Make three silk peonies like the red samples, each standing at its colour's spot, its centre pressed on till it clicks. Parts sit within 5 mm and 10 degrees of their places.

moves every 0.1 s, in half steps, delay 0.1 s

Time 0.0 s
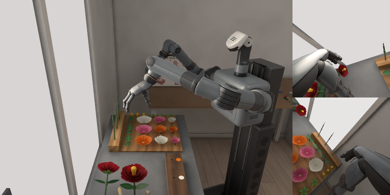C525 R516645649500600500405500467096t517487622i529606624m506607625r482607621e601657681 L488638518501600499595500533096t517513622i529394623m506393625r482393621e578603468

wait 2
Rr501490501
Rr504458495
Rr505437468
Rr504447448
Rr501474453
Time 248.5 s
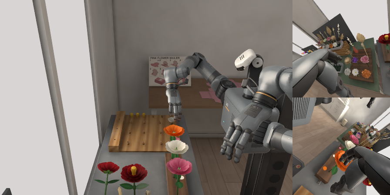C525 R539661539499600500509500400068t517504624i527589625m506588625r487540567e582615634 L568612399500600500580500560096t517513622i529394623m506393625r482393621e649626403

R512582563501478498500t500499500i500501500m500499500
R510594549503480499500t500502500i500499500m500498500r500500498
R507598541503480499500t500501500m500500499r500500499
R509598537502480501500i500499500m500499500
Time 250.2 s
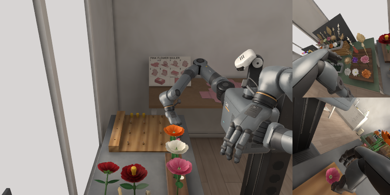C525 R544706561500600500538500407062t517507624i527586625m506586625r487540567e589627641 L568612399500600500580500560096t517513622i529394623m506393625r482393621e649626403

R500532500
R500534500
R500532500t500502500i500497500m500497500
R500524500t500508500i499492500m500495500
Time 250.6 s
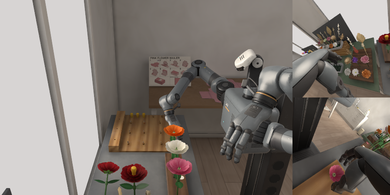C525 R543712561500600500538500407062t517507624i527586625m506586625r487540567e587629641 L568612399500600500580500560096t517513622i529394623m506393625r482393621e649626403

R500516500t500510500i499494500m500495500
Rt500504500i500495500m500495500
Rt500503500i500496500m500495500
Rt500500499i500499500m500499500
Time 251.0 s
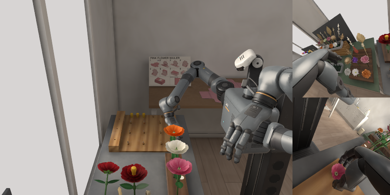C525 R543715561500600500538500407050t517514624i527580625m506581625r487540567e586631641 L568612399500600500580500560096t517513622i529394623m506393625r482393621e649626403

Rt500501500r500500499
Rr500500498
Rt500503500i500499500m500499499
hold
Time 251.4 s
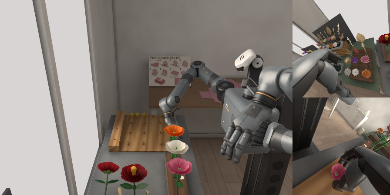C525 R543715561500600500538500407050t517513624i527580625m506580625r487540565e586631641 L568612399500600500580500560096t517513622i529394623m506393625r482393621e649626403

hold
R502488501t500502500m500499500
R500474500
R499460497
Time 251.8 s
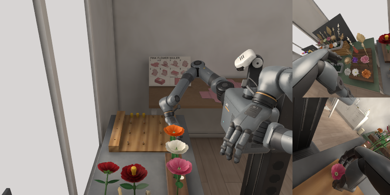C525 R544713561500600500537500407050t517514624i527580625m506580624r487540565e587630641 L568612399500600500580500560096t517513622i529394623m506393625r482393621e649626403

R499446493
R498428481500504500500
R495414469500506500500
R494406462500510500500e501474494
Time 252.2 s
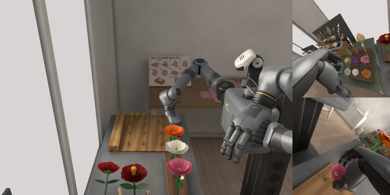C525 R543701558500600500536500407050t517514624i527580625m506580625r487540565e589627641 L568612399500600500580500560096t517513622i529394623m506393625r482393621e649626403

R493402459500514500500e498470490
R493400459498518499500e498472490
R494402457499520497500e494476490
R492404456500520500500e487476485
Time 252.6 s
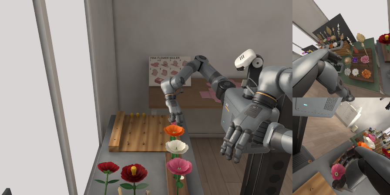C525 R542679550500600500525500403050t517514624i527580625m506580625r487540565e589621640 L568612399500600500580500560096t517513622i529394623m506393625r482393621e649626403

R492404452500520500500
R491414440498520499500
R487428425498520499500
R483450410500522500500
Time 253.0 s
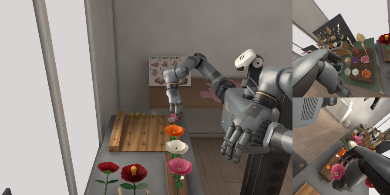C525 R539658536500600501508501400050t517514624i527580625m506580625r487540565e581615634 L568612399500600500580500560096t517513622i529394623m506393625r482393621e649626403

R483470401500522500500e439472446
R481486396498520499500e439470437
R482496394499520502500
R482502394499520502500
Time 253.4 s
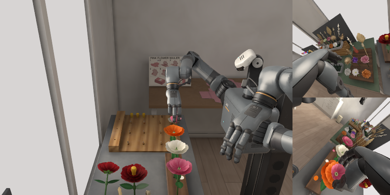C525 R536654514500600502493502400050t517514624i527580625m506580625r487540565e568609620 L568612399500600500580500560096t517513622i529394623m506393625r482393621e649626403

R482502394497518501500
R482502394497518501500e458472413
R482502394499520502500e467470407
R482502394499520502500e473474403
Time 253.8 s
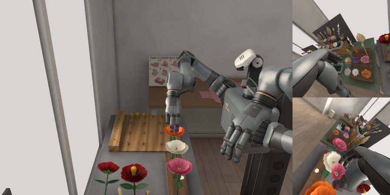C525 R532654491500600502479502402050t517514624i527580625m506580625r487540565e558603601 L568612399500600500580500560096t517513622i529394623m506393625r482393621e649626403

R482502394499520502500e479480401
R480502393499518502500e483484396
R481504397499516502500e489492397
R482502405499514502500e495498404
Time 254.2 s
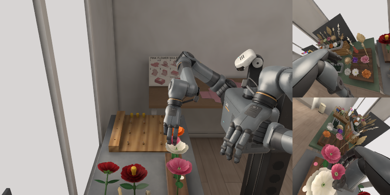C525 R529654470500600502467502406050t517514624i527580625m506580625r487540565e555600584 L568612399500600500580500560096t517513622i529394623m506393625r482393621e649626403

R483502414497510501500e499504415
R486502431497506501500
R488502447
R491500464
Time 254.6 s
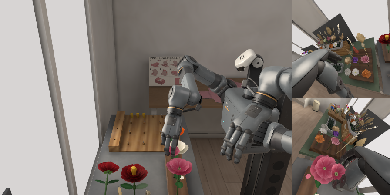C525 R526654453500600502461501408050t517514624i527580625m506580625r487540565e554601565 L568612399500600500580500560096t517513622i529394623m506393625r482393621e649626403

R494500480499500502500
R497500492
hold
hold
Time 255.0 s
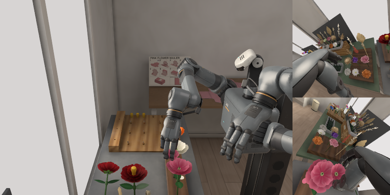C525 R525654449499600501461501408050t517514624i527580625m506580625r487540565e555603559 L568612399500600500580500560096t517513622i529394623m506393625r482393621e649626403

R511506501
R523514498
R535520497
R539524497
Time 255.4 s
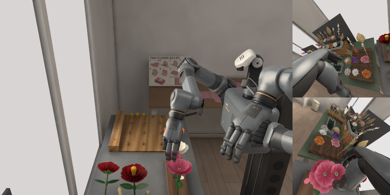C525 R528656449499600501461501408050t517514624i527580625m506580625r487540565e555602559 L568612399500600500580500560096t517513622i529394623m506393625r482393621e649626403

R532522498
R521516497
R506512496e505496494
R499510497
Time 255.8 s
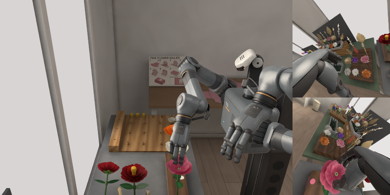C525 R534661448499600501461501408050t517514624i527580625m506580625r487540565e556601559 L568612399500600500580500560096t517513622i529394623m506393625r482393621e649626403

R496508498
R496506498
R496506498
R496504498
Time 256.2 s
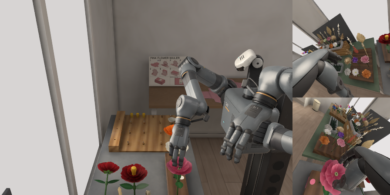C525 R533662447499600501461501408050t517514624i527580625m506580625r487540565e556601559 L568612399500600500580500560096t517513622i529394623m506393625r482393621e649626403

R496504498
R499504497
R499506497
R498506499
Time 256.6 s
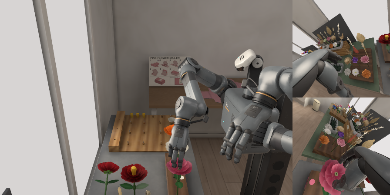C525 R533663447499600501461501408050t517514624i527580625m506580625r487540565e556602558 L568612399500600500580500560096t517513622i529394623m506393625r482393621e649626403

R498506499
R498506499
R498504499
hold
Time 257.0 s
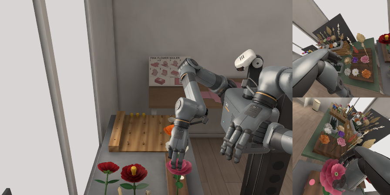C525 R532665446499600501461501408050t517514624i527580625m506580625r487540565e555603557 L568612399500600500580500560096t517513622i529394623m506393625r482393621e649626403

hold
R502502501
R502504501
Rt500501500m500499500
Rt500499500i500501500m500501500
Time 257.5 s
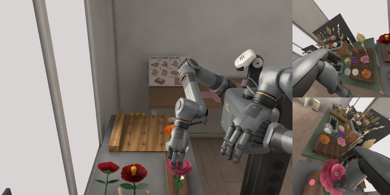C525 R533665447499600501461501408049t517514624i527579625m506580624r487540565e555603557 L568612399500600500580500560096t517513622i529394623m506393625r482393621e649626403

R500500500t500498500i500502500m500502500
Rt500497500i500503500m500503500
Rt500496500i500504500m500504500
Rt500495500i500505500m500504500
Rt500494500m500504500
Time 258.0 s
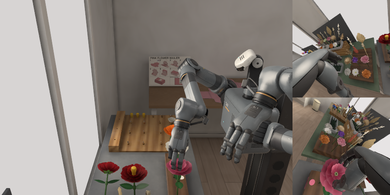C525 R532665446499600501461501408051t517514624i527580625m506582624r487540565e555603557 L568612399500600500580500560096t517513622i529394623m506393625r482393621e649626403

Rt500493500i501505500
R499502502t500493500i501506500
Rt500496500i500503500
Rt500501500i500499500m500499500
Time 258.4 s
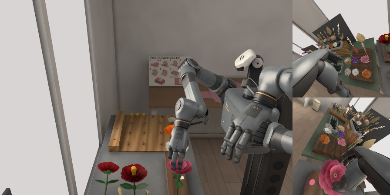C525 R532665447499600501461501408062t517507624i527586625m506586624r487540565e555603557 L568612399500600500580500560096t517513622i529394623m506393625r482393621e649626403

hold
hold
hold
hold
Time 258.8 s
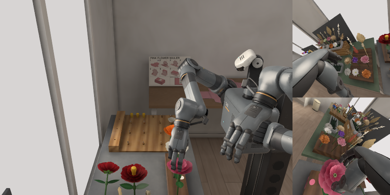C525 R532665447499600501461501408060t517509624i527585625m506585624r487540565e555603557 L568612399500600500580500560096t517513622i529394623m506393625r482393621e649626403

hold
hold
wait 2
R502486501
R502474505t500499500i500501500m500501500r500500501
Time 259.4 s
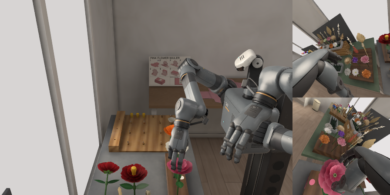C525 R533665447499600501461501408060t517509624i527585625m506585624r487540565e555603557 L568612399500600500580500560096t517513622i529394623m506393625r482393621e649626403

R500470522
R498476546500498500500r500500502
R497486576500494500500e498484572
R495496598500492500500e498488592
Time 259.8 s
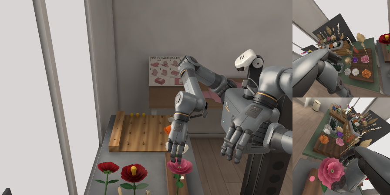C525 R532659453499600501462500408061t517508624i527586625m506586624r487540566e555601563 L568612399500600500580500560096t517513622i529394623m506393625r482393621e649626403

R497498607501490498500e499500604
R498500610501486498500e504510606
R497500612501484498500e511516607
R495500611501486498500e517520604
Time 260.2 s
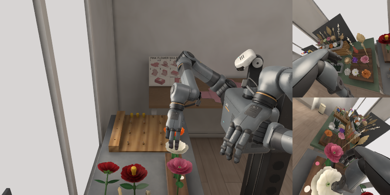C525 R532659476499600500470500405061t517508624i527586625m506586624r487540567e555600585 L568612399500600500580500560096t517513622i529394623m506393625r482393621e649626403

R495500613503486499500e524524603
R497502612503484499500e529528596
R497500612501484498500e536530591
R495500611501484498500e543530585
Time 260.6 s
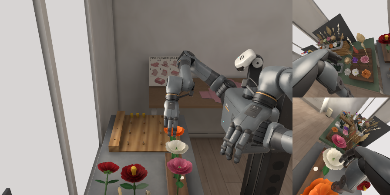C525 R531659500499600501481500402061t517508624i527586625m506586624r487540567e560605607 L568612399500600500580500560096t517513622i529394623m506393625r482393621e649626403

R495500611500484500500e549528577
R495500611502484501500e555524571
R495502613503484499500
R495508613501484498500
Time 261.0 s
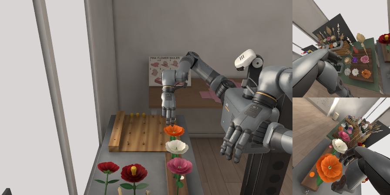C525 R530659524499600500492500400061t517508624i527586625m506586624r487540567e571611624 L568612399500600500580500560096t517513622i529394623m506393625r482393621e649626403

R496516609501484498500
R496526609503484499500
R496536605503486499500
R498546601501486498500e548512525
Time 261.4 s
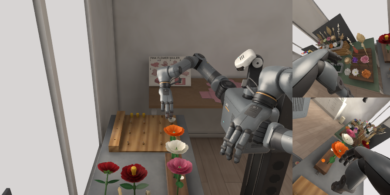C525 R529664550499600500505500400061t517508624i527586625m506586624r487540567e586618637 L568612399500600500580500560096t517513622i529394623m506393625r482393621e649626403

R501550600501484498500
R506550598500484500500
R512552599501484498500
R519552598503484499500
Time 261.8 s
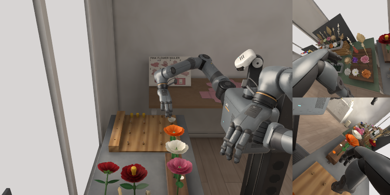C525 R530674568500600499515500401061t517508624i527586625m506586624r487540567e594620641 L568612399500600500580500560096t517513622i529394623m506393625r482393621e649626403

R525552596502486501500
R526552593500486500500
R526552594501484498500
R526552594503484499500
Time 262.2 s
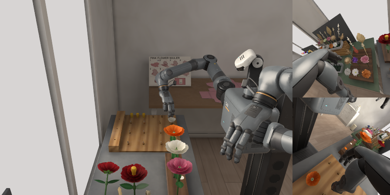C525 R535685589500600499526499403061t517508624i527586625m506586624r487540567e604621644 L568612399500600500580500560096t517513622i529394623m506393625r482393621e649626403

R526552594502486501500
R526552593500488500500
R525548585501492498500
R523544577503494499500
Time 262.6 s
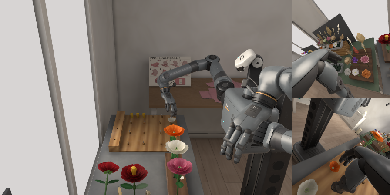C525 R541696609500600499535499406061t517508624i527586625m506586624r487540567e610622645 L568612399500600500580500560096t517513622i529394623m506393625r482393621e649626403

R517534561502496501500
R514526549
R509516533
R506510520
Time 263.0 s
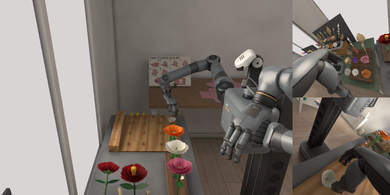C525 R544704622500600499537499407061t517508624i527586625m506586624r487540567e612622645 L568612399500600500580500560096t517513622i529394623m506393625r482393621e649626403

R503506508
hold
hold
hold
R500508500
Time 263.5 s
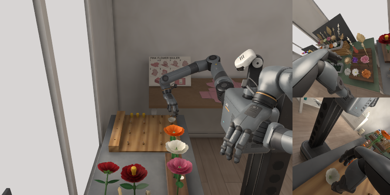C525 R545704623500600500537500407061t517508624i527586625m506586624r487540567e612622645 L568612399500600500580500560096t517513622i529394623m506393625r482393621e649626403

R499518502
R499528502
R497532501
R498534499
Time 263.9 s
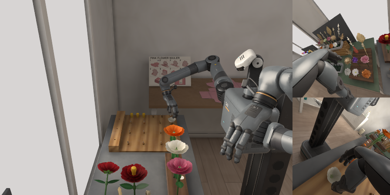C525 R545708624500600500537500407061t517508624i527586625m506586624r487540567e611623645 L568612399500600500580500560096t517513622i529394623m506393625r482393621e649626403

R501532498t500503500i500497500m500497500
R502524501t500505500i500495500m500495500
R500514500
R500506500t500504500i500495500m500495500
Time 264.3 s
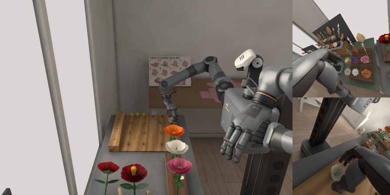C525 R544715624500600500537500407055t517511624i527582625m506583624r487540567e608625645 L568612399500600500580500560096t517513622i529394623m506393625r482393621e649626403

R500502500t500504500i500495500m500495500
Rt500504500i500495500m500495500
Rt499500500i500499500m500499500
Rt500501500r500500499
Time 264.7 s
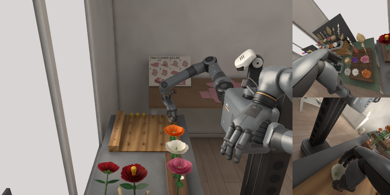C525 R544715623500600500537500407049t517513624i526579625m506579625r487540567e608625645 L568612399500600500580500560096t517513622i529394623m506393625r482393621e649626403

Rm500501500r500500498
hold
hold
R500488500m500499500
R500476500
